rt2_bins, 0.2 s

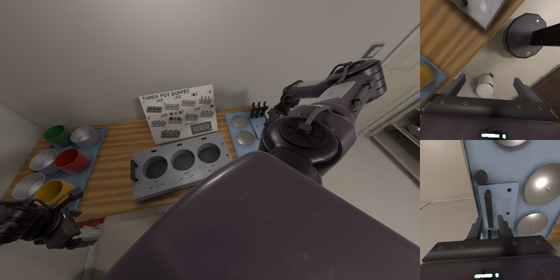R 196 -764 102, 16 -13 -98, 64 77 0, 34. L 436 192 215, 0 -1 -100, -100 -1 0, 110. Base. Head -49 55. Camera 101 -58 760, 37 -43 -82, -76 -65 0

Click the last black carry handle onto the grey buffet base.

0 128 128 124 128 128 128 176 128 128 128 128 128 128 0 128 128 128 128 128
